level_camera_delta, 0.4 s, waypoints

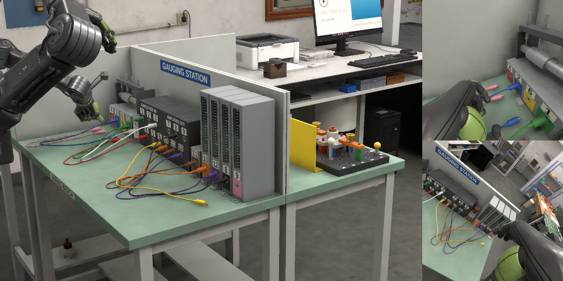R -318 270 1569, 0 100 0, 85 0 52, 96, tips 15 -12 123, 21 106 124, 4 106 125, -13 107 122, -28 104 102. L -419 640 2195, 39 88 25, 52 1 -86, 26, tips 17 -19 107, 16 -77 108, 6 -43 74, -10 -40 66, -21 -39 60. Base. Camera 710, -1 31 95, 100 3 0

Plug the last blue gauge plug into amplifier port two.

R500500500500500500500 L502500500499500501482t501488500i502511500m500500500r500500500l500500500 B500500500
